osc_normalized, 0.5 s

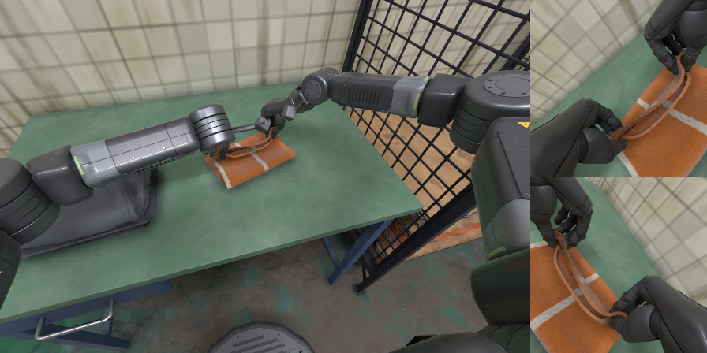R 633 -185 879, 5 4 -100, 77 64 7, 0, tips 16 42 124, 21 56 127, 3 55 125, -13 47 122, -27 49 109. L 573 -28 879, 7 0 -100, -100 -2 -7, 3, tips 16 -46 124, 21 -64 125, 4 -63 125, -12 -58 122, -28 -60 109. Base. Head -14 46. Camera 110 -22 1335, 61 -17 -77, -25 -97 2

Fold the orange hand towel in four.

[0.055, 0.026, -0.044, 0.024, -0.009, 0.000, 1.00, 0.000, 0.000, 0.000, 0.000, 0.000, 0.000, 0.000, 0.000, 0.000, 0.000, 0.000, 0.000, 0.000, 0.000, 0.000, 0.057, 0.022, -0.049, 0.004, -0.017, 0.009, 1.00, 0.000, 0.000, 0.000, 0.000, 0.000, 0.000, 0.000, 0.000, 0.000, 0.000, 0.000, 0.000, 0.000, 0.000, 0.000, 0.000, 0.000, 0.000, 0.000, 0.000]
